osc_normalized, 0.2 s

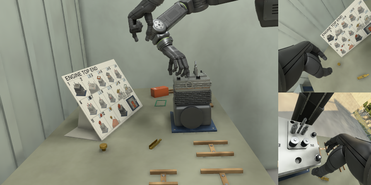R 401 62 973, 0 0 -100, -93 37 0, 63, tips 15 -1 104, 15 84 105, 3 65 103, -10 51 97, -19 40 82. L 453 270 1136, 0 0 -100, -100 0 0, 14, tips 12 -21 104, 13 -59 106, 5 -37 62, -8 -33 55, -18 -33 50. Base. Camera 113 1000 1184, 43 -86 -27, -90 -43 -8

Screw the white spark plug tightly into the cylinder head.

[0.000, 0.000, 0.000, 0.000, 0.000, 0.000, -1.00, -0.005, -0.009, 0.000, -0.002, 0.003, -0.001, -0.004, 0.032, -0.006, 0.000, 0.017, 0.000, -0.003, 0.107, -0.023, 0.000, 0.000, 0.000, 0.000, 0.000, 0.000, 0.64, 0.000, 0.000, 0.000, 0.000, 0.000, 0.000, 0.000, 0.000, 0.000, 0.000, 0.000, 0.000, 0.000, 0.000, 0.000, 0.000, 0.000, 0.000]
